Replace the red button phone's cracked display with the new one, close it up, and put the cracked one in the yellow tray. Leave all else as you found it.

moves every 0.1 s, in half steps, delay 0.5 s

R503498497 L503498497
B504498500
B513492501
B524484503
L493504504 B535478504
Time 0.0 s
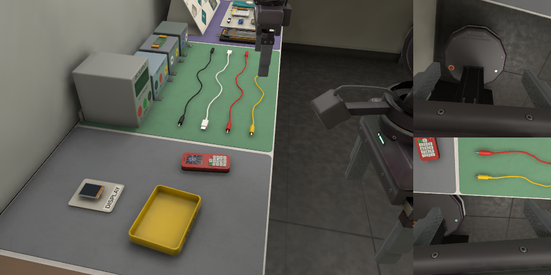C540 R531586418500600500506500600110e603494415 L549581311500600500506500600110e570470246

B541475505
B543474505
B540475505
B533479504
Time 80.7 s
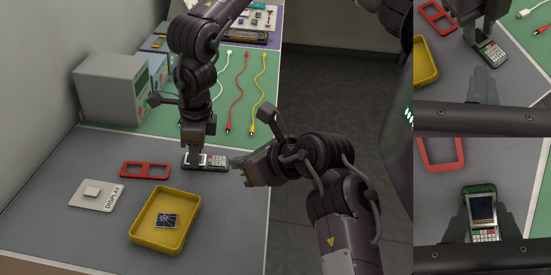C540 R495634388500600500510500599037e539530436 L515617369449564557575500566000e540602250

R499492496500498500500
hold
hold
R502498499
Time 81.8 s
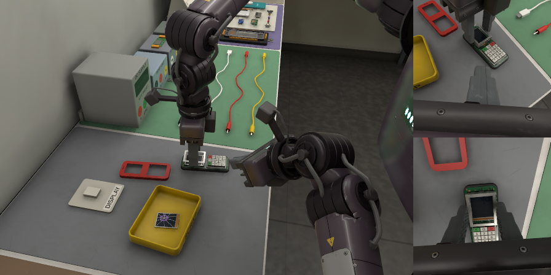C540 R494631388500600500508500600037e539530436 L515617369449564557575500566000e540602250

R503502497
hold
R502500499
hold
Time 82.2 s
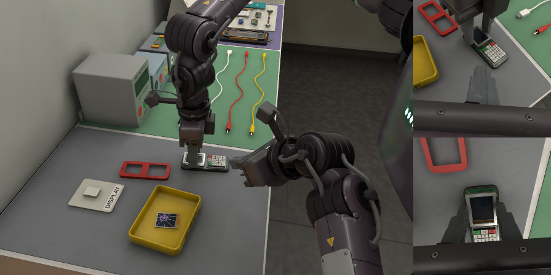C540 R494633388500600500509500600037e538530436 L515617369449564557575500566000e540602250

hold
R502500499501500502510
R504500499501500502507
hold
R502500499
hold
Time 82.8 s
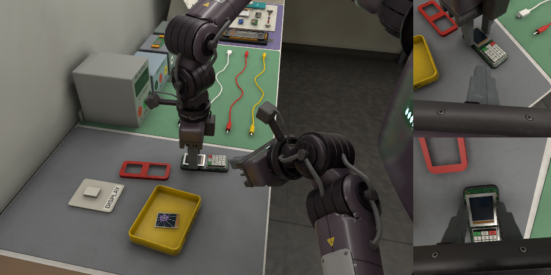C540 R494634388500600500509500600037e538531436 L515617369449564557575500566000e540602250

hold
hold
R502494499
R502490499
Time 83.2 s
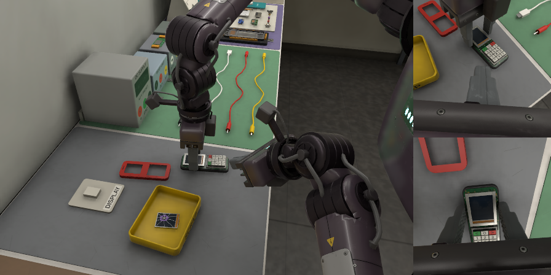C540 R494634388500600500509500600047e538531436 L515617369449564557575500566000e540602250

R503488497
R503490497
R502494499
hold
hold
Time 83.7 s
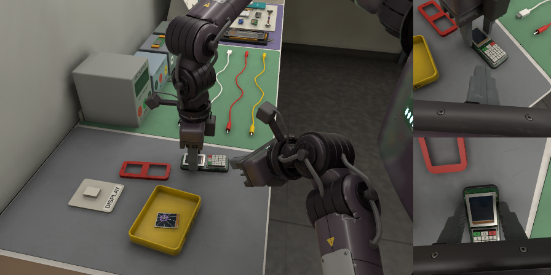C540 R494634388500600500509500600044e538531436 L515617369449564557575500566000e540602250

R502498499500500500482
hold
hold
hold
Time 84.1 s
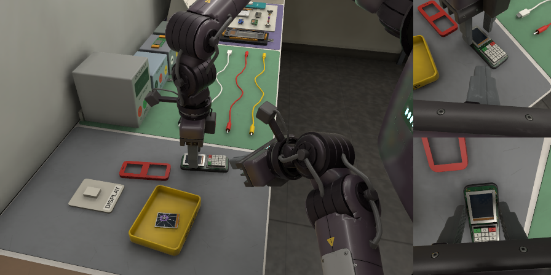C540 R494632388500600500509500600044e539530436 L515617369449564557575500566000e540602250

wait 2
R503500497
R502502499
R502506499
R502510499
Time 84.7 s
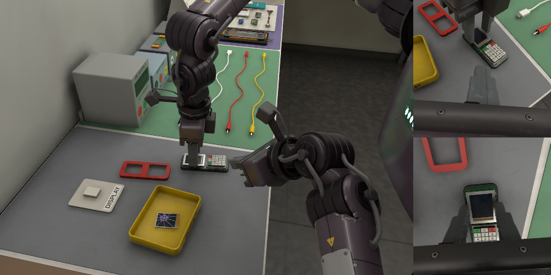C540 R494632388500600500509500600027e539530436 L515617369449564557575500566000e540602250

R502512499
R502516499
R502522499
R502526499e495522497
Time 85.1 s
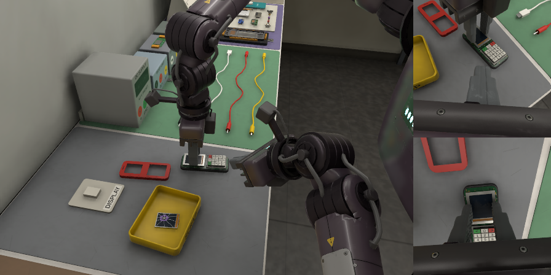C540 R494633388500600500509500600026e539530436 L515617369449564557575500566000e540602250

R502526499 Le503500500
Re496516498
hold
hold
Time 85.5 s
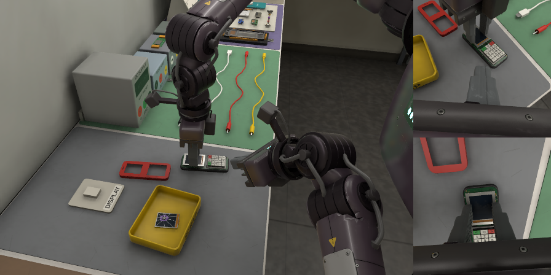C540 R494633388499600500509500600026e538531436 L515617369449564557575500566000e540602250

hold
hold
R503520500
R503512500
